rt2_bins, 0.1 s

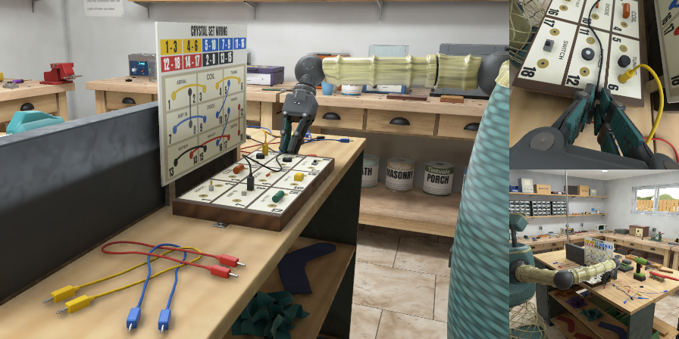R 726 -377 922, -9 55 -83, 99 17 0, 11. Base. Camera 51 684 1219, 57 -77 -27, -80 -60 2

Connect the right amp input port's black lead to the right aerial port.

0 128 128 128 128 128 128 235 128 128 128
